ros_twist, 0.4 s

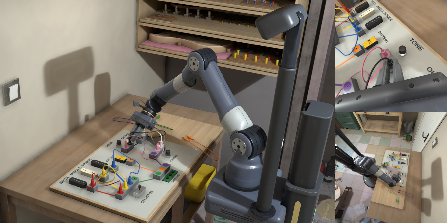R 588 -32 63, 24 68 -70, 94 -34 0, 11. Base. Camera -272 1505 1035, 37 -82 -43, -90 -43 5

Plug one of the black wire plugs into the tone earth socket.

twist: {linear: {x: 0.000, y: -0.001, z: 0.003}, angular: {x: 0.01, y: 0.01, z: 0.00}}
gripper: {position: 0.026}
cmd_vel: {linear: {x: 0.000, y: 0.000}, angular: {z: 0.000}}
